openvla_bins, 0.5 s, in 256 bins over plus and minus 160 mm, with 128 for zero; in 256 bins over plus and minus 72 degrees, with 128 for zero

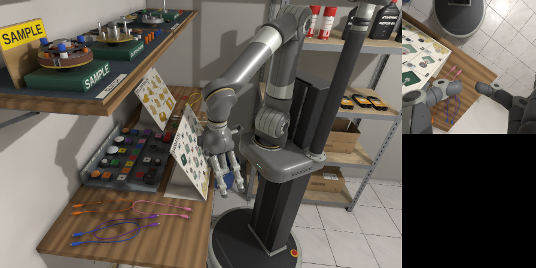R 46 122 861, -2 83 56, 42 51 -75, 22, tips 0 -24 157, 30 125 157, 0 21 160, -30 125 157. Base. Camera 1714, 2 -83 -56

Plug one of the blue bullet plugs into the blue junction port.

127 150 143 128 128 128 37 128 128 128 128 128 128 128 128 128 128 128 128 128 128 128
